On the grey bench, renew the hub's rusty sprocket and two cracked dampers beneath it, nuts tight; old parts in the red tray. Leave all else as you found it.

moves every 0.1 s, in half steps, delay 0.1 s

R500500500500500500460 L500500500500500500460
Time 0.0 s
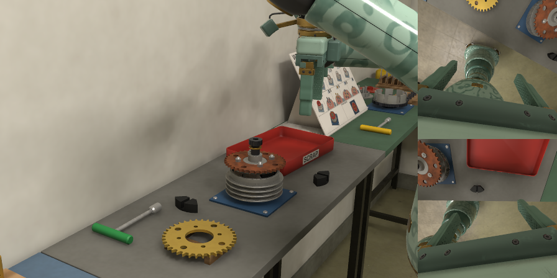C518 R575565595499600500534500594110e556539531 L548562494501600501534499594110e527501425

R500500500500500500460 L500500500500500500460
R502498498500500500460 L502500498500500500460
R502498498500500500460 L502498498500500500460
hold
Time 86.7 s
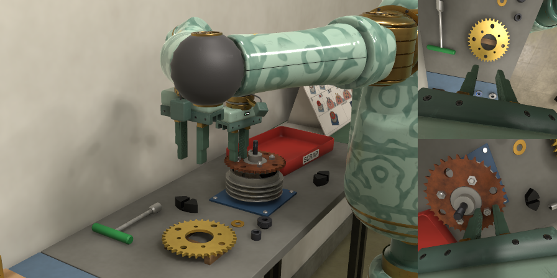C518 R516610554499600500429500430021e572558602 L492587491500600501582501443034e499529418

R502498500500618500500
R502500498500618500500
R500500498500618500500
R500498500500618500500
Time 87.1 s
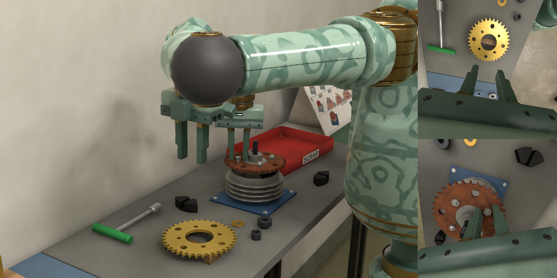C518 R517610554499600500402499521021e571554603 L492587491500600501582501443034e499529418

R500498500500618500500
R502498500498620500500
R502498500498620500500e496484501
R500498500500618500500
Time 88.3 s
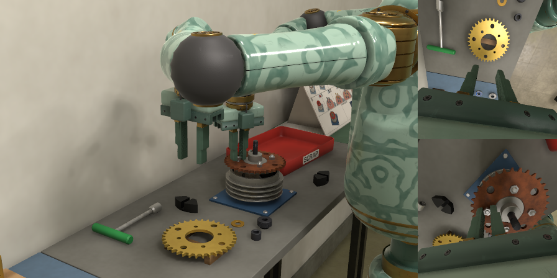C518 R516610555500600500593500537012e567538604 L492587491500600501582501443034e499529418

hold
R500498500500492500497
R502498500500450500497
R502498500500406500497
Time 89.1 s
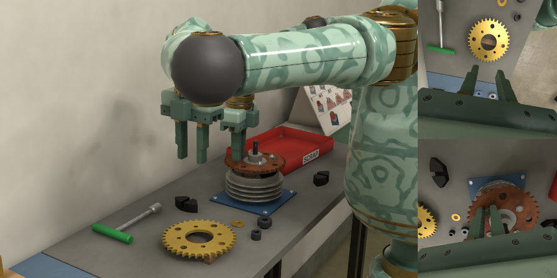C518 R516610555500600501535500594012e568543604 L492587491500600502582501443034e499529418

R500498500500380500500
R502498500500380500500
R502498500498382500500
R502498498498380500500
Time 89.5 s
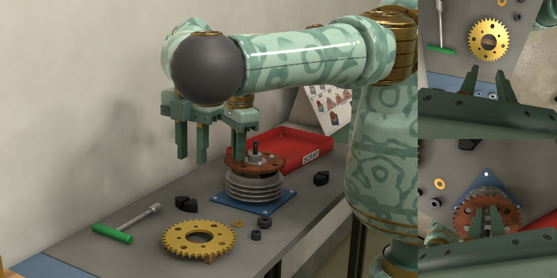C518 R516610555499600501460499592012e569548604 L492587491500600501582501443034e499529418

R502498500500380500500
R502498500500382500500
R500498500500382500500e507528495
R500498498500382500500
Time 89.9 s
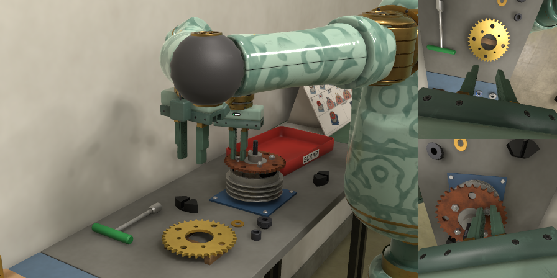C518 R516610555500600500402500518012e571552603 L492587491500600501582501443034e499529418

R502498498500380502500
R502498500500380502500
R502498500500382500500
R502498500500382500500
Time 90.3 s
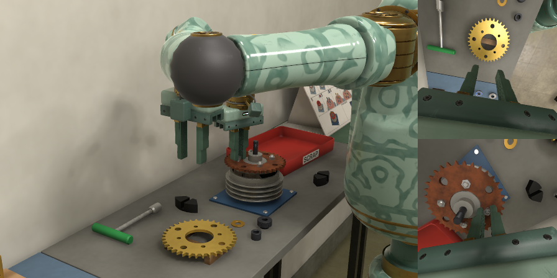C518 R516610554499600500423500436012e572558602 L492587491500600502582501443034e499529418

R502498500500380500500
R502498500500380500500e506524489
R502498500500380500500
R502498500500382500500
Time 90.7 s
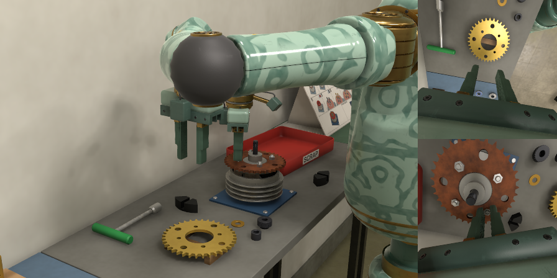C518 R516610555499600500500500400012e573562600 L492587491500600502582501443034e499529418

R502496500500382500500
R502492500500390500500
R502492498500428500500
hold
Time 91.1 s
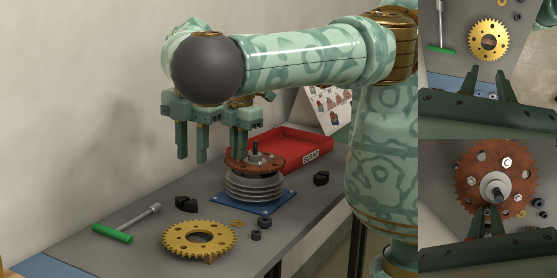C518 R516609555499600500567501426012e574565599 L492587491500600501582501443034e499529418

hold
R500500500
R500496500
R500470500
R501446504500508500500
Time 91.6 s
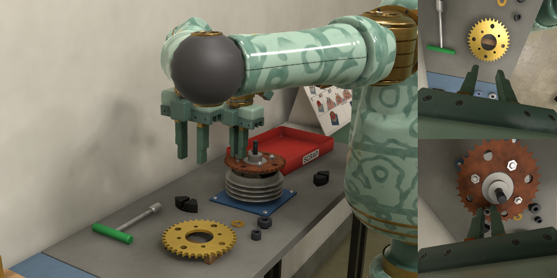C518 R516608554499600500576501435012e574565599 L492587491500600501582501443034e499529418

R505452521500548500500e497462528
R509476542500590500500e512468538
R513498559498612498500e525476547
R513512567498616500500e531484548
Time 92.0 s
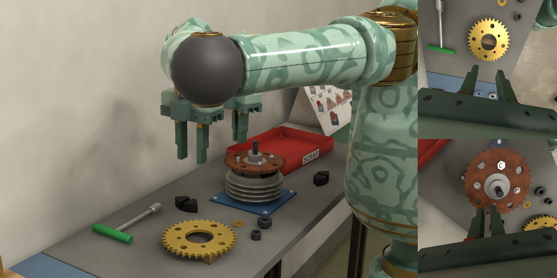C518 R517600560499600501540501408012e574558604 L492587491500600502582501443034e499529418

R515524569500618500500e535492544
R513528569500616500500e536494540
R513532567500616500500e535498534
R513536565500618498500e534502530
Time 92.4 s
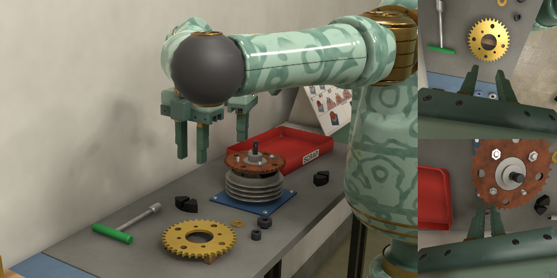C518 R520606575499600500457499410012e581555614 L492587491500600502582501443034e499529418

R512540561500618498500e533506524
R513544559500618500500
R512550553502616500500
R511554546502618500500
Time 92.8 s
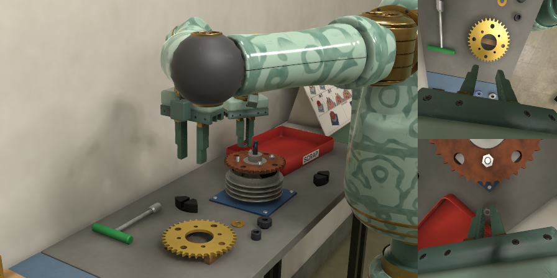C518 R523615588499600500403499475012e588556619 L492587491500600502582501443034e499529418

R507552532500618500500
R503548519500610500500
R503550509500568500500
R502548502500524500500
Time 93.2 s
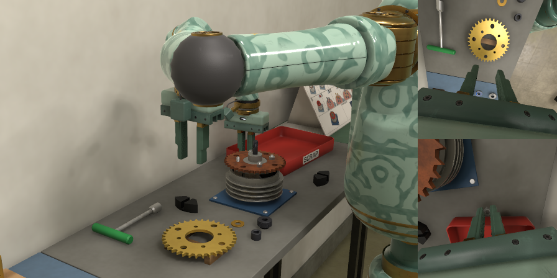C518 R524625594500600500412500547012e591559620 L492587491500600501582501443034e499529418

R502542498
R500534498
R500524500
R500514500
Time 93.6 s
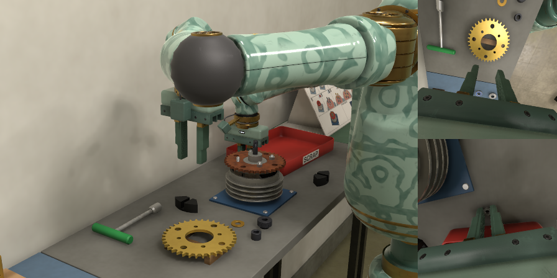C518 R524635594500600500417500556012e591564618 L492587491500600501582501443034e499529418

R500506500
hold
hold
R502500498
R502504498
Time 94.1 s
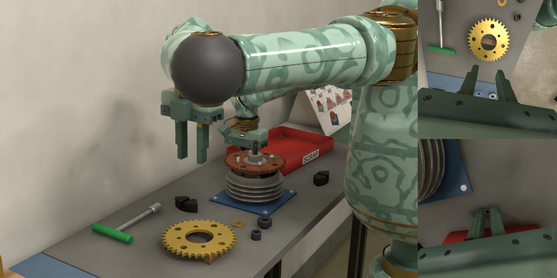C518 R524636594500600500417500556012e591565617 L492587491500600501582501443034e499529418

R502508500
R500500500
hold
hold
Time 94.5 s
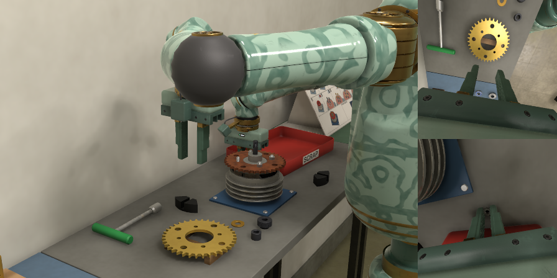C518 R524636594500600500417500556012e591565617 L492587491500600501582501443034e499529418

hold
hold
hold
R502500500500500500511
hold
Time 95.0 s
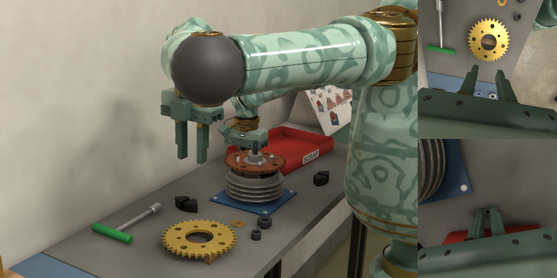C518 R524636594500600500417500556012e591565617 L492587491500600501582501443034e499529418

hold
hold
R500492500
R500466500
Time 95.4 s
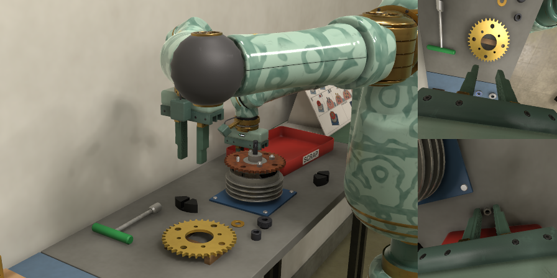C518 R524636594500600500417500556023e592565617 L492587491500600501582501443034e499529418

R501438496500508500500
R507420485500538500500
R511412469500568500500
R518410452500584500500
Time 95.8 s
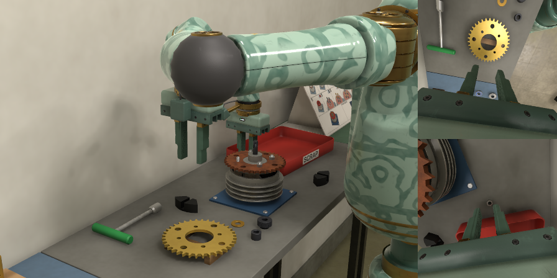C518 R524625593499600500424499565023e592560620 L492587491500600501582501443034e499529418

R525412437500586498500
R529418426500586498500
R530422420498586498500
R530428416498586498500
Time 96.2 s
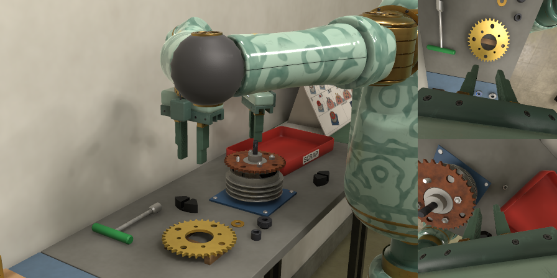C518 R530605579499600501483499598023e588547623 L492587491500600501582501443034e499529418

R533438414498586498500
R532458418498586500500
R526484431500578500500
R517516460500548498500
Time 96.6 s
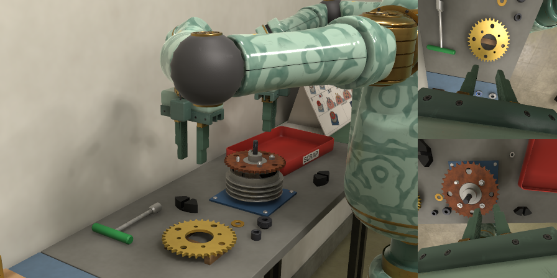C518 R536594562499600501543500590023e581532620 L492587491500600501582501443034e499529418

R507538485498518498500
R502542498
R502534500e504534501
R500524500
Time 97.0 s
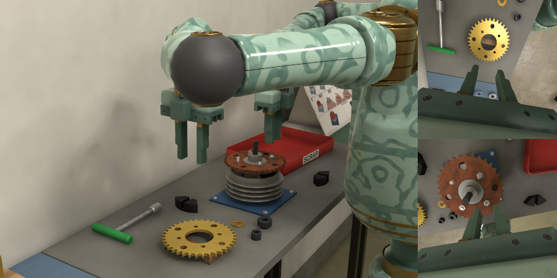C518 R537601559500600500556500583023e578534617 L492587491500600501582501443034e499529418

R500514500
hold
R500502500
hold
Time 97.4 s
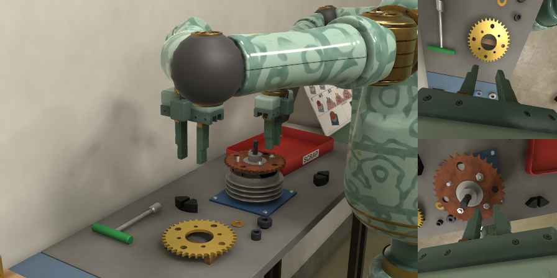C518 R537604559500600500556500583023e579537617 L492587491500600501582501443034e499529418

hold
R501506496500504502500
R501516496500506502500
R502528498
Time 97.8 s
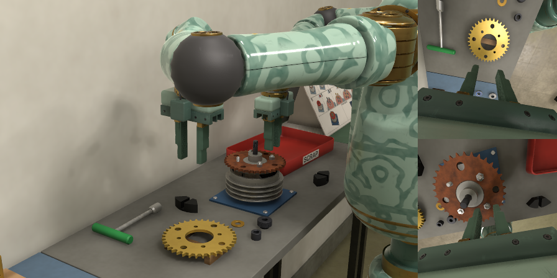C518 R537605558499600500557501582023e579538617 L492587491500600501582501443034e499529418

R502534498500502500500
R502526498
R500514500
hold
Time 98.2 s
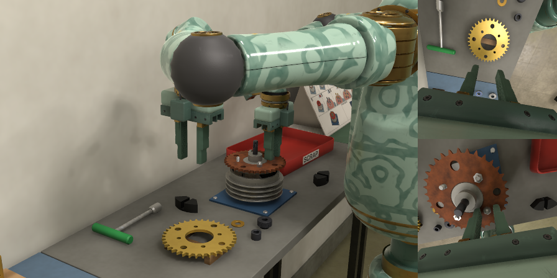C518 R537611558499600500559501581023e579542616 L492587491500600501582501443034e499529418

R500500500500500500486
hold
hold
hold
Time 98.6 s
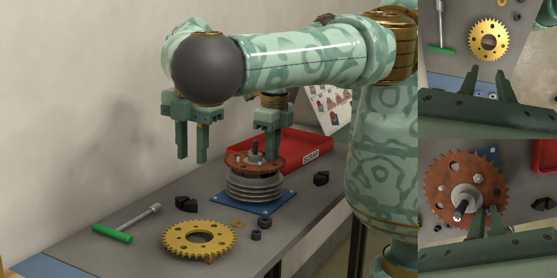C518 R537611558499600500559501581012e579542616 L492587491500600501582501443034e499529418

hold
R502500500500500500497
R502500500500500500505
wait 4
R500500500500500500490
hold
R500500500502474500500
R502500500502428500500
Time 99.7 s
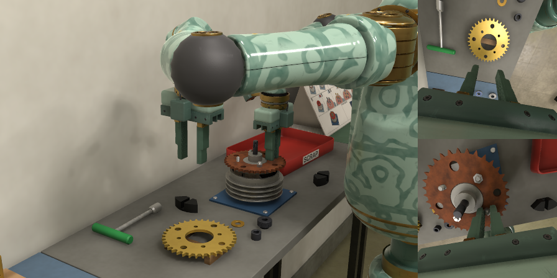C518 R537611558499600500558501581012e579542616 L492587491500600501582501443034e499529418

R502500500500394500500
R502500500500382500500e508526499
R502500500500382500500
R502500500500382500500
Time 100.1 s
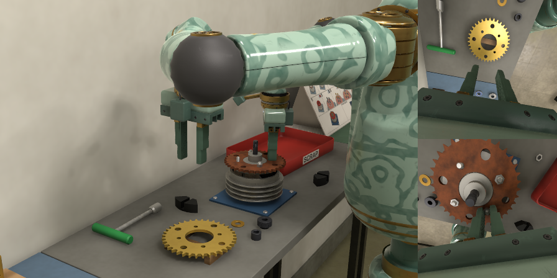C518 R537611558499600500496500600012e580546616 L492587491500600502582501443034e499529418

R500500500500380500500e505524497
R500500498500380500500
R500500500500382500500
R502500500502382500500e507524497
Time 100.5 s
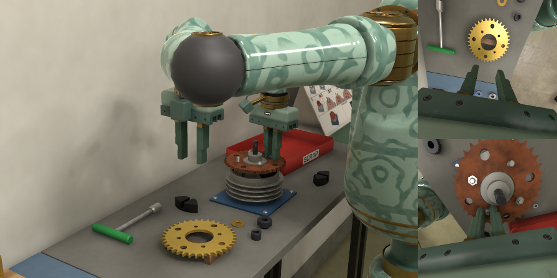C518 R537611558499600500421499561012e581551616 L492587491500600501582501443034e499529418

R502500500502382500500
R502500498500380500500
R500500498500380500500
R500500498500380500500e509526493
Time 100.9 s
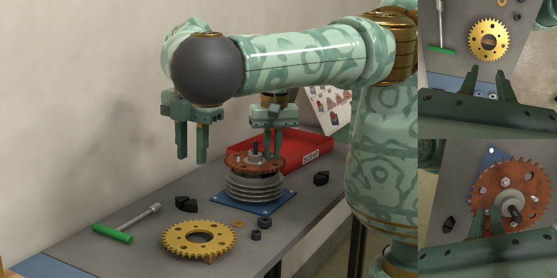C518 R537611558499600500401499489012e582555615 L492587491500600501582501443034e499529418

R502500498500380500500
R502500500500382500500
R502500500500380500500
R500500500500380500500e508526491
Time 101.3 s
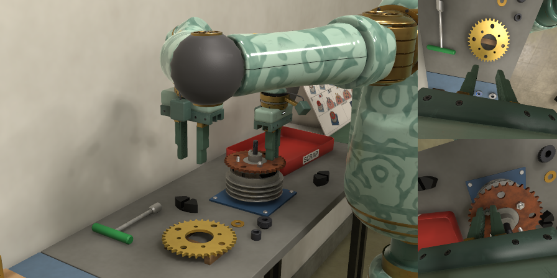C518 R537611558499600500454500411012e584560614 L492587491500600502582501443034e499529418

R500500500500380500500
R502500498500382500500
R502500498500382500500e508524491
R502500498500382500500
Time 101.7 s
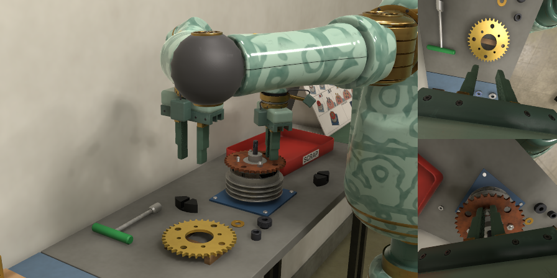C518 R537611558499600500539501408012e585564612 L492587491500600501582501443034e499529418

R502500500500406500500
R500500500500454500500
R500500500500488500500
hold
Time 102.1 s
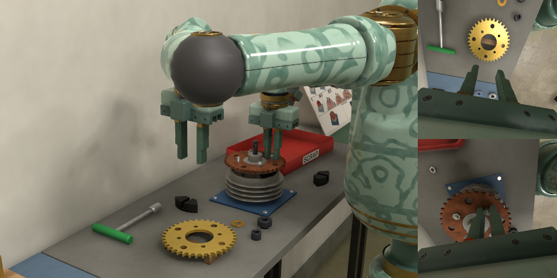C518 R537611558499600500585501448012e586568611 L492587491500600501582501443034e499529418

hold
R502500500500500500510
R502500500500500500509
hold
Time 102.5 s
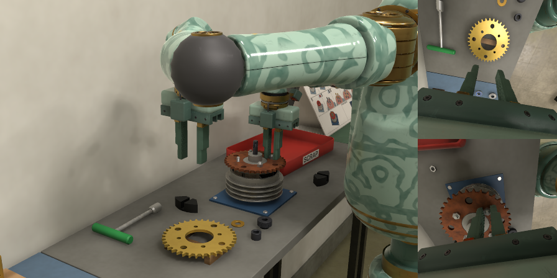C518 R537611558499600500586501449022e586568611 L492587491500600501582501443034e499529418

hold
R500498498500526500500
R500498498500572500500e495490503
R500500500500606500500
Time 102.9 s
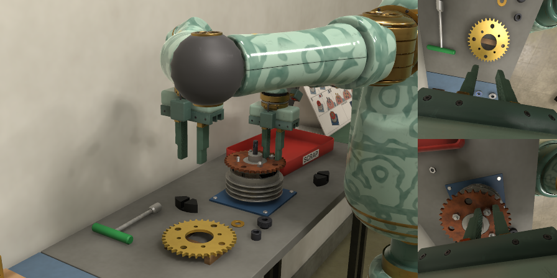C518 R537611558499600500583501444021e586567611 L492587491500600501582501443034e499529418

R500500500500618500500
R500498500500620500500e492478509
R500498500500620500500
R502498500500618500500
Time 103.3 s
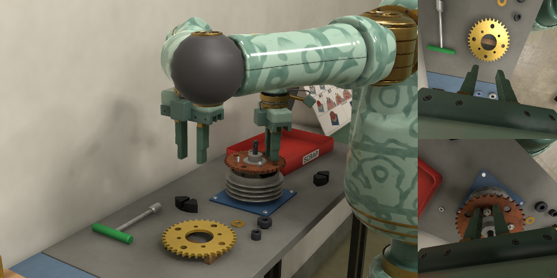C518 R537611558499600500515501401021e585563613 L492587491500600501582501443034e499529418

R502498500500618500500
R500498500500618500500e495482505
R500500500500620500500
R502500498500620500500
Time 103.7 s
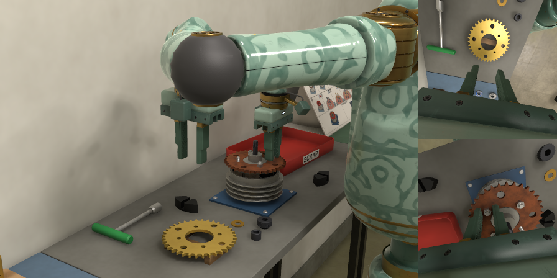C518 R537611558499600501434500425021e583558614 L492587491500600501582501443034e499529418

R502500498500618500500
R500498500500618500500
R500498500500618500500e495482503
R500498500498618500500
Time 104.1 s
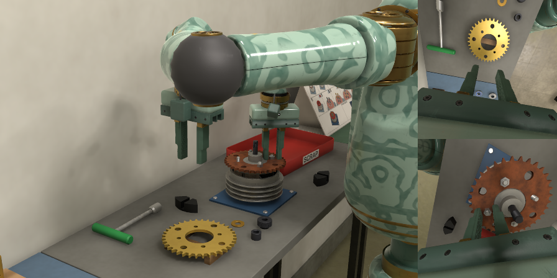C518 R537611558499600501400499491021e582553615 L492587491500600501582501443034e499529418

R502500500500620500500
R502500500500620500500
R500498498500618500500e495482503
R500498498500618500500
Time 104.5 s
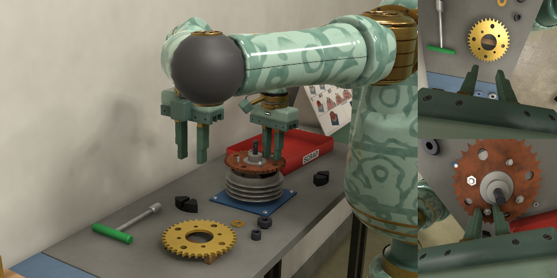C518 R537611558499600501429499571021e581548616 L492587491500600501582501443034e499529418

R500498500500620500500
R500498500500620500500
R500500498498620500500e496482501
R502500498500618502500
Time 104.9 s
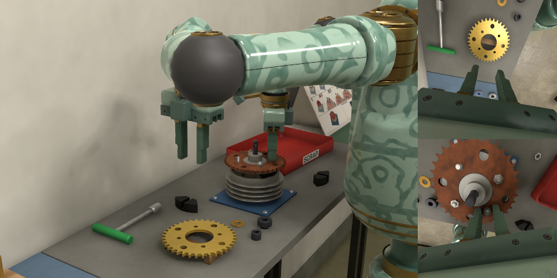C518 R537611558499600501509499600021e579544616 L492587491500600501582501443034e499529418

R502500500500618500500
R500498500500592500488
R500498500500546500500
R502498500500512500500
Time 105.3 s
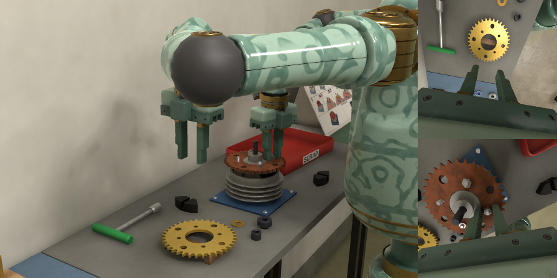C518 R537611558499600501584500554021e578539616 L492587491500600501582501443034e499529418

hold
hold
hold
hold
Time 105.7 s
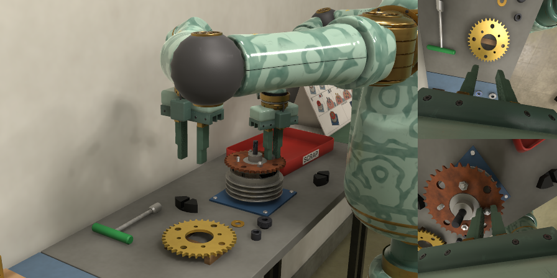C518 R537611558499600501587500549012e578539616 L492587491500600501582501443034e499529418

hold
R500500500500474500500
R500500500500428500500e508522503
R500500500500394500500
R500500500500382500500
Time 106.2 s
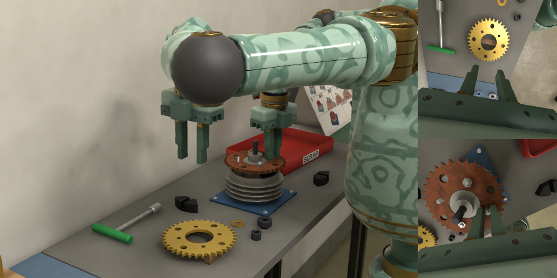C518 R537611558499600501573500568012e578541616 L492587491500600501582501443034e499529418

R500500498500382500500
R500500498500382500500
R500500498500380500500e508526499
R500500500500380500500
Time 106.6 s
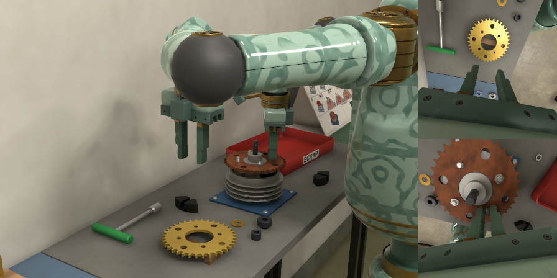C518 R537611558499600500495500600012e579545616 L492587491500600501582501443034e499529418

R500500500500382500500
R500500500500382500500
R500500500500382500500e507526497
R500500498500380500500
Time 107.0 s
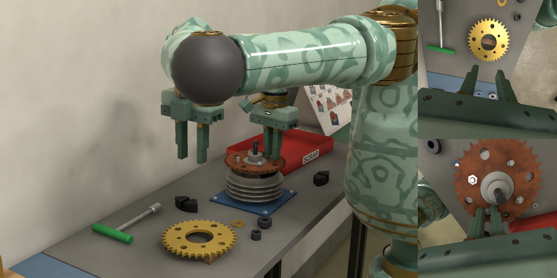C518 R537611558499600500421499561012e581550616 L492587491500600501582501443034e499529418

R500500498500380500500
R500500498500380500500
R500500498500382502500e509526495
R502500498500382502500
